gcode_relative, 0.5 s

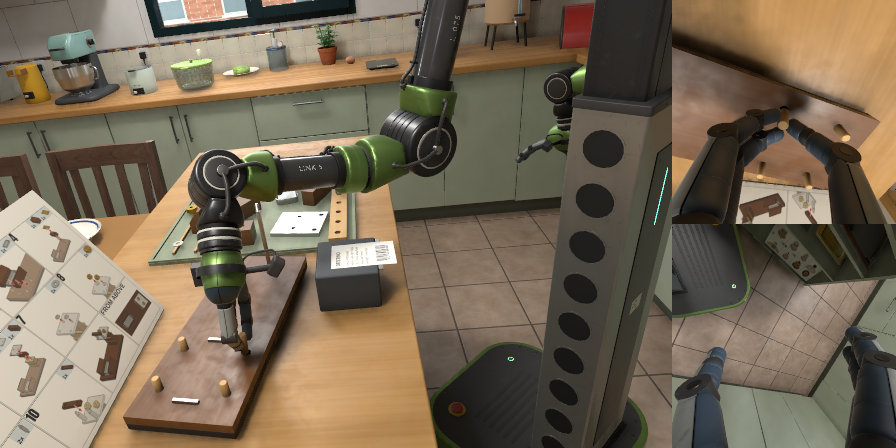R 151 -223 856, 42 -2 -91, 91 -4 42, 126, tips 0 -75 146, 12 74 147, -12 74 147. L 121 702 922, 1 4 -100, -81 58 1, 2, tips 0 10 145, 12 -12 147, -12 -7 145. Base. Camera -422 892 1386, 71 -52 -47, -63 -76 -11

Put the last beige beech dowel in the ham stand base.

T2 G91 G1 X0.1 Y0.3 Z-5.8 A0.0 B0.0 C0.0 S2.9
T2 M100 (thumb) 0.0 4.2 2.7
T2 M100 (index) 0.0 -4.0 2.1
T2 M100 (middle) 0.0 -4.7 2.0
